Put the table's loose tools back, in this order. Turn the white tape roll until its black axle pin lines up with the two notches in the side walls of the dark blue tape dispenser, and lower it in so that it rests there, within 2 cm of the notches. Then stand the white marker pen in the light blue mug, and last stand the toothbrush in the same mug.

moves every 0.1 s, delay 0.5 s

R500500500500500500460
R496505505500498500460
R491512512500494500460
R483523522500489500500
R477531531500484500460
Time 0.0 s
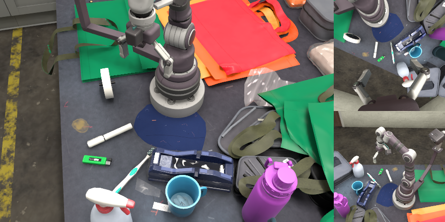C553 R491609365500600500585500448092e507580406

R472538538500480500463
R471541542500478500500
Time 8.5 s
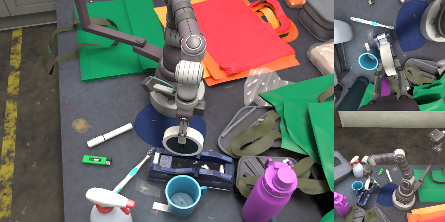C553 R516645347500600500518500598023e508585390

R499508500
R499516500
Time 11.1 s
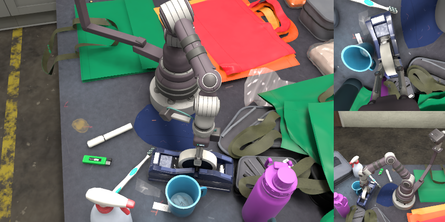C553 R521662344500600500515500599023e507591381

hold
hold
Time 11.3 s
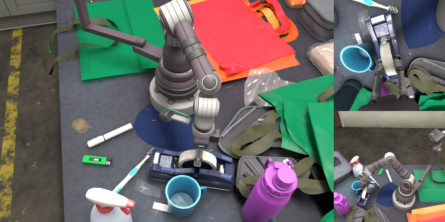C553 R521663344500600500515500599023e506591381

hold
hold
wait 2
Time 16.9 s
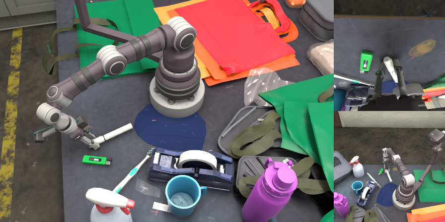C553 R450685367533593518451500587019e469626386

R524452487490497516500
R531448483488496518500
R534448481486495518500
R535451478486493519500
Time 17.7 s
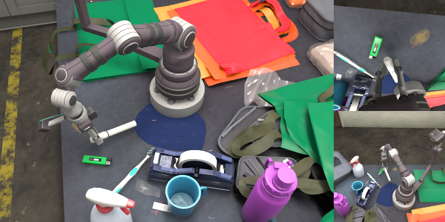C553 R456671363514598511446499584019e482603381

R536469472485489517500
R537472471485489516500e510488533
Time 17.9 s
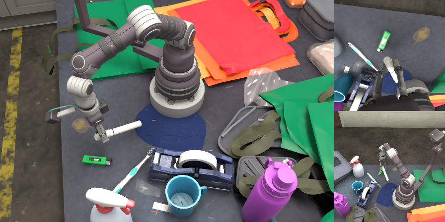C553 R462663360503600503444499583019e493594382

R537473470484489516500e503491527
R537475469483489516500e501495519
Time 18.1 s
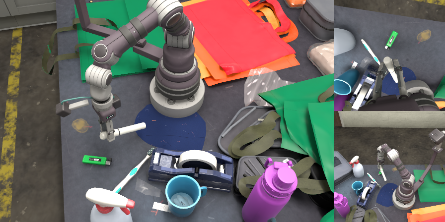C553 R467656356492600494440500580019e503588385

R537476468482489516500e504498510
R537479466482489516500e507500501
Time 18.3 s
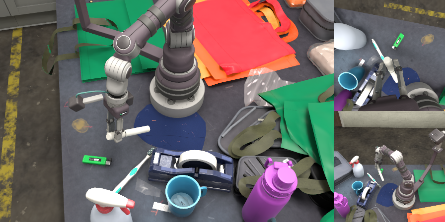C553 R474649350480597483434500575019e511583394

R537482464481489515500e510502494
R538486462481490515500e513505486
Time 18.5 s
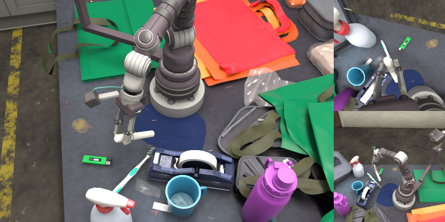C553 R479645347475594476431500572019e512582397

R538490460481491514500e516508479
R535495461482493512500e517512474
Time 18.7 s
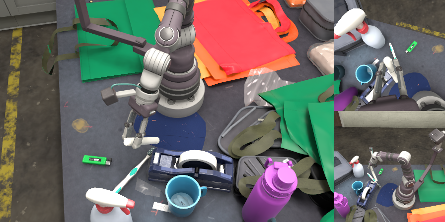C553 R486640341467587463425500567019e512581401

R530500465484494510500e515514473
R520503476489496506500
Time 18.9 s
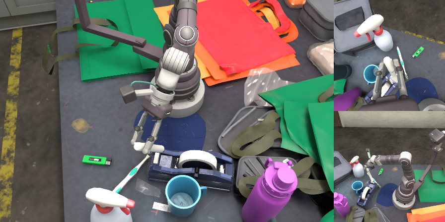C553 R491638337463581455422500563019e513581401

hold
hold
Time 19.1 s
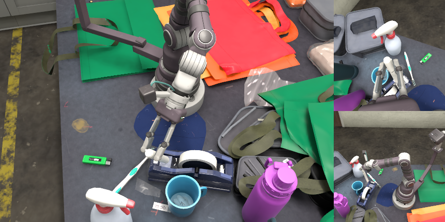C553 R497635331460573445419500558019e515581399

hold
R500500500
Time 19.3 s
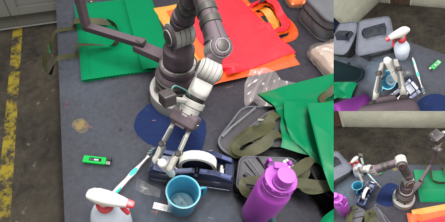C553 R504634323457561434416499554019e519584393

hold
R500505500
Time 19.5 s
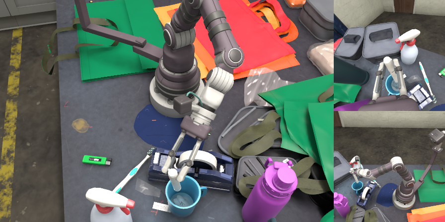C553 R507634319456556430415500553019e520585391

R500515501
R501528502
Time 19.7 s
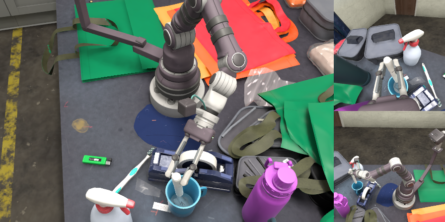C553 R508634318456555428415500552019e520586390

R502539503
R502545504
R502545504
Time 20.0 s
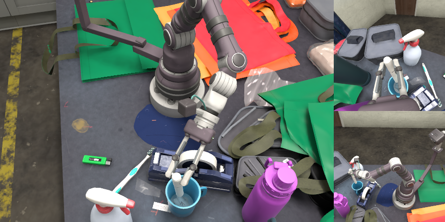C553 R508635318456555428415500552019e520586390

R502539504500500500500
R502531503e505516484
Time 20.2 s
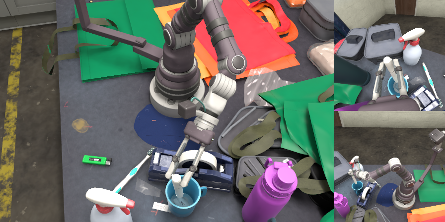C553 R508638318456554428415500552019e521587389

R502521502e501512488
hold
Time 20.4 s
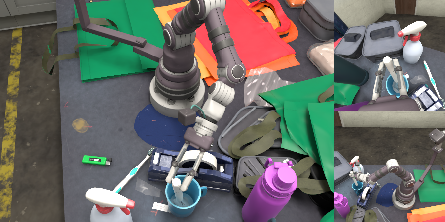C553 R508645319456554428415500552019e523589386

hold
hold
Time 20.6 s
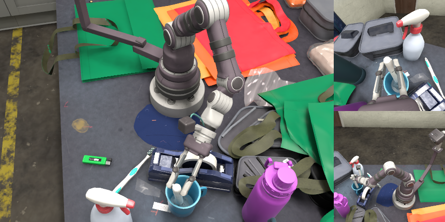C553 R509652319456554428415500552019e525593383

hold
R500500500500500500516
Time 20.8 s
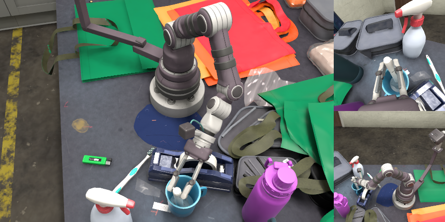C553 R509656320456554428415500552019e525594381

hold
hold
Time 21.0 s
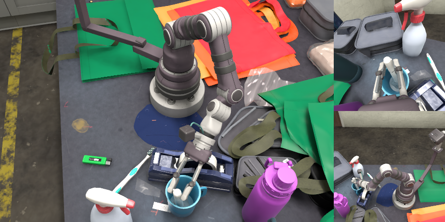C553 R509658320456554428415500552019e525595380

hold
hold
hold
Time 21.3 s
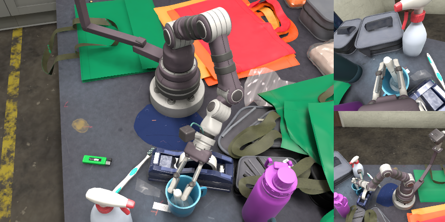C553 R509658320456554428415500552019e525596380

hold
hold
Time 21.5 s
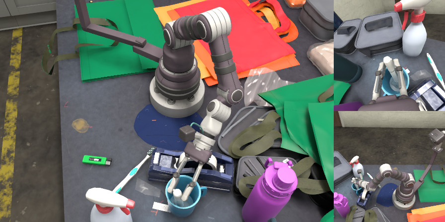C553 R509658320456554428415500552026e525596380

R496497512505500497500
R491495524510501494500
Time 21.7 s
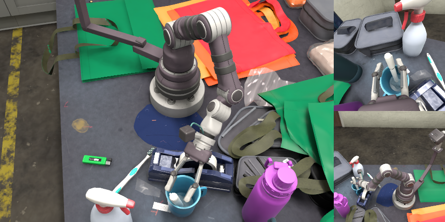C553 R509658320456554428415500552035e525596380

R481495535515502490500
R471498538519504488500
R462503538520505487500
R458508536521505486492
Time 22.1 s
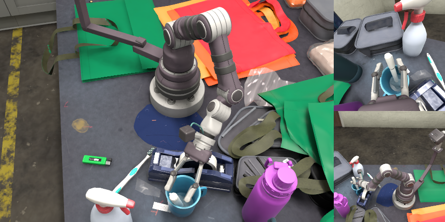C553 R509658320456554428415500552035e525596380

R458515533521505485500
R460520530521505485500
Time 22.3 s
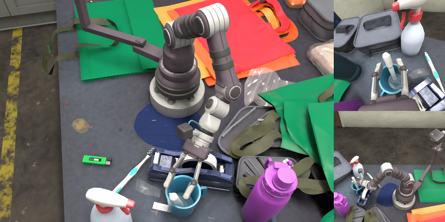C553 R507657324458560432415500553035e521590384

R465526527520504485500
R471531525520503485500
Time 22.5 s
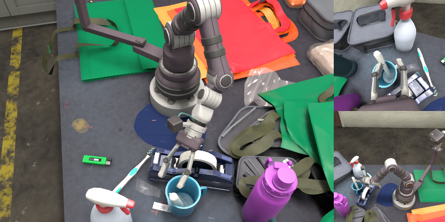C553 R504656329460567437416500554035e519588386

R479534521519503485500
R487534517517502487500
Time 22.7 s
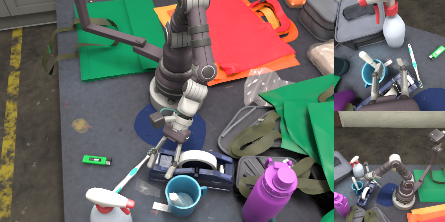C553 R495658336465579450418500557035e512584391

R494525511511501491500
hold
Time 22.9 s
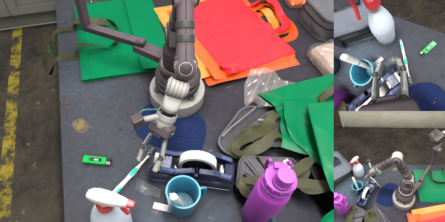C553 R489661341471587460419500559028e508585390

R499505502502500498500
hold
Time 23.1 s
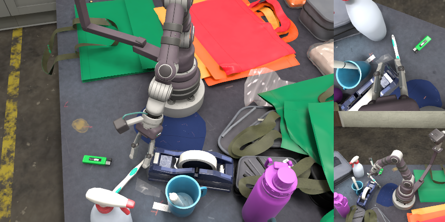C553 R485665344476592468420500560027e506586389

hold
hold
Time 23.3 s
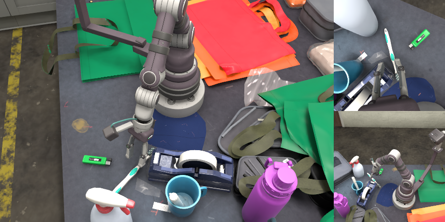C553 R482672347485597480421500561027e502590383

R499508498
R498516496
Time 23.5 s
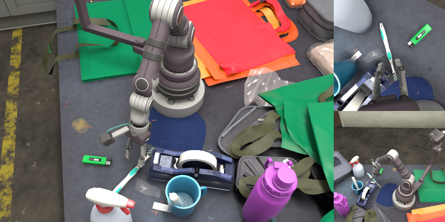C553 R482674348487598483421500561027e501590383

R498524495
R498527496
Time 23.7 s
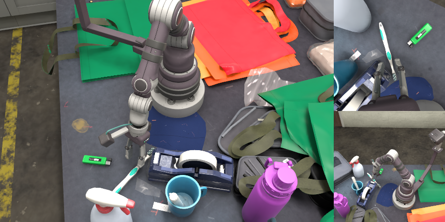C553 R482674348487598483421500561027e501590383

R498524497
R498519498
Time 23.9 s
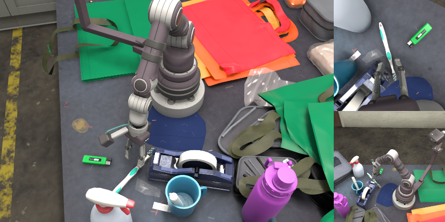C553 R482674348487598483421500561027e501591382

R499512499
hold
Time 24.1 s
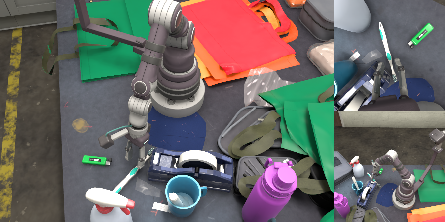C553 R481677347488598483421500561027e500593380

hold
R500500500500500500473
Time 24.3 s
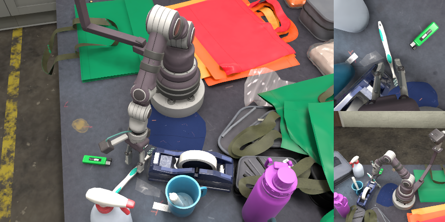C553 R481680347488598483421500561027e500595378

R500500500
hold
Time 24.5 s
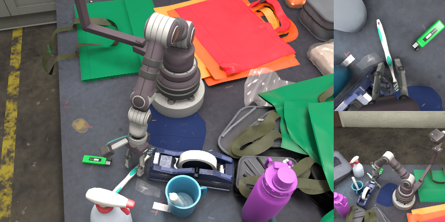C553 R481685346488598483421500562027e499598376

hold
hold
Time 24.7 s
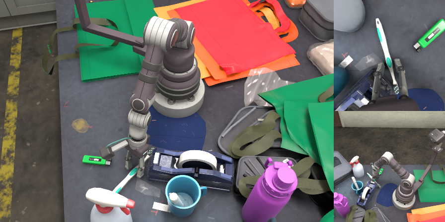C553 R481686346487598483421500562027e499598376

hold
hold
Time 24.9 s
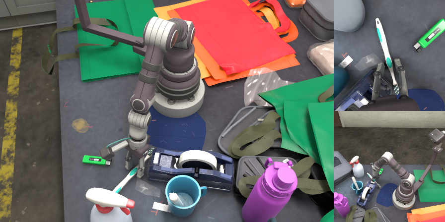C553 R481686346487598483421500562027e499598376

hold
R500488500
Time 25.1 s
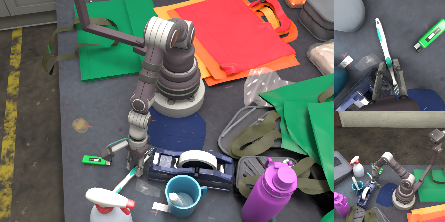C553 R481686346488598483421500562013e499598376

R500474500
R500455500
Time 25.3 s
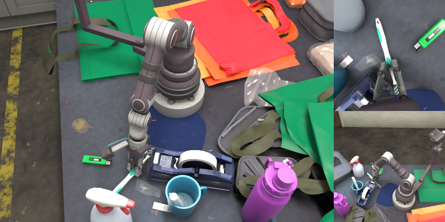C553 R481686346488598483421500562012e499598376

R500443500
R500434500501501500500
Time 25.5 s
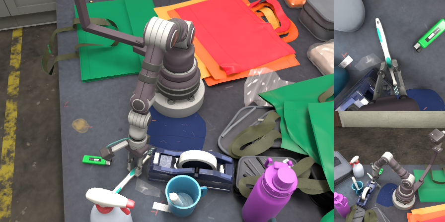C553 R481686346488598483421500562012e499598376

R501431501501503498500
R505437501504507494500
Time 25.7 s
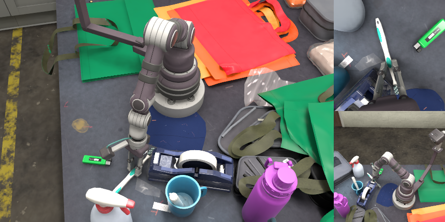C553 R481684346488598483421500562012e499596377

R508446501507512489500
R512458499510514486500
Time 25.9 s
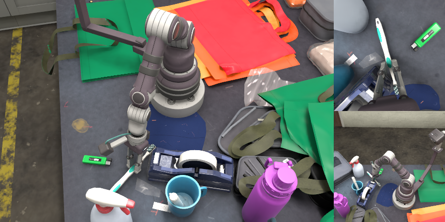C553 R481679346487598483421500561012e500594379

R513468498511515484500
R514476496512514483500
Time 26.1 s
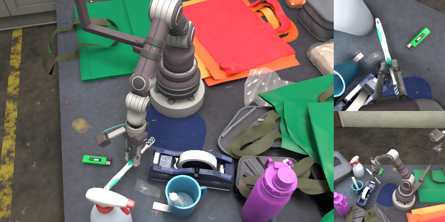C553 R481666346487598484421500562012e503587388

R514481495512514482500
R515484495511513481500
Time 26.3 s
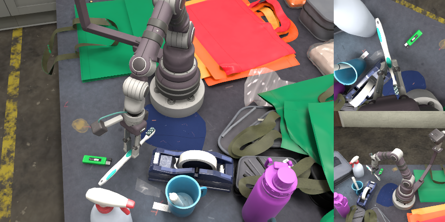C553 R482655346490598486424502565012e503585391

R515486494510513480500
R515487494509513479500
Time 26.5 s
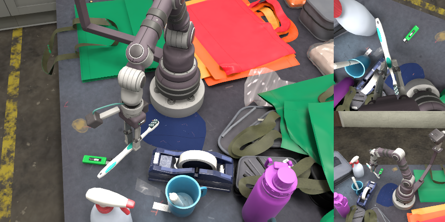C553 R483649346497600492430504571012e502585391

R515488493509513479500
R516490493508512478500
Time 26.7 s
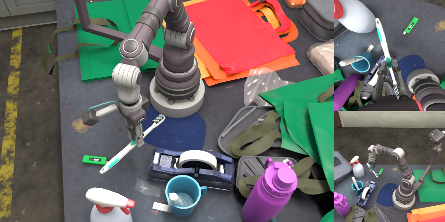C553 R486645346506600498436505577012e499587389

R516491492507511478500
R516493492506511478500
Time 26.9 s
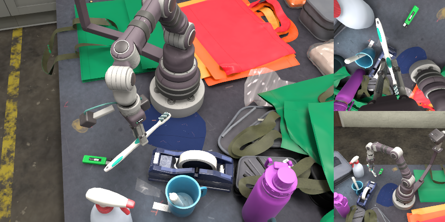C553 R488642345517599504443506582012e494589387

R516493492506511478500
R517494492506511477500
